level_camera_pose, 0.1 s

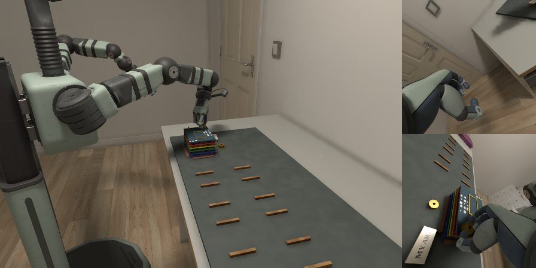R 1 386 987, 1 100 0, -31 0 -95, 11, tips 14 22 91, 15 57 91, 5 36 62, -8 34 55. L -282 334 1308, 1 100 0, -89 0 -46, 15, tips 14 -20 91, 14 -59 92, 5 -36 62, -8 -34 55. Base. Camera 469, -1 39 92, 100 2 0
R500596497501600500469500405011t500500500i500500500m500500500r500500500 L430583577501600500411500454015t500500500i500500500m500500500r500500500 B500500500

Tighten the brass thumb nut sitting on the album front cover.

R500597497500600501431501427000t500504498i501492498m500500497r500500498 L430583577500600500411500454015r500500499
